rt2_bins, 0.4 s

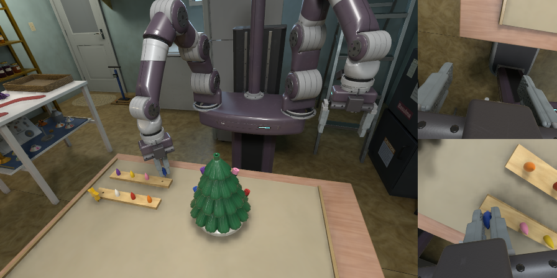R 436 -224 934, 3 6 -100, 68 -74 -3, 13. L 270 292 1055, 0 -1 -100, 0 -100 1, 94. Base. Camera 880 110 1404, -78 -29 -56, -30 95 -7

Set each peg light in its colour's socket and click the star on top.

0 139 164 143 154 107 172 255 128 128 128 128 128 128 0 128 128 128
